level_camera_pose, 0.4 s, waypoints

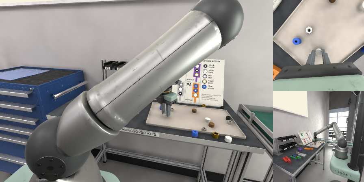R 156 356 652, 14 98 11, 60 0 -80, 22. Base. Camera 385, 0 35 94, 100 -1 0
R539589413514598511560500420022 B500500500

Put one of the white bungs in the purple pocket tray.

R536579417514598511560500420000
